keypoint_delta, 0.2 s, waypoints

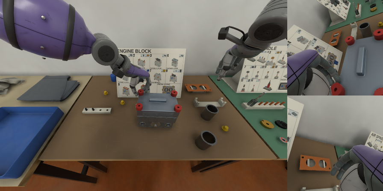R 323 222 349, 0 100 0, 54 0 84, 38, tips 15 20 124, 24 73 125, 6 73 125, -10 40 66. L -12 290 318, 2 100 -2, -83 1 -56, 30, tips 16 -24 124, 24 -69 125, 7 -69 125, -10 -40 65. Base. Head 0 45. Camera 1265, 0 71 71, 100 0 0

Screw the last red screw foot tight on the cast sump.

R500500500498500496503500503t500499500i500500500m500500500r500500499 L499499499509501499494501504t500500500i500501500m500500500r500500500 B500500500 E500500
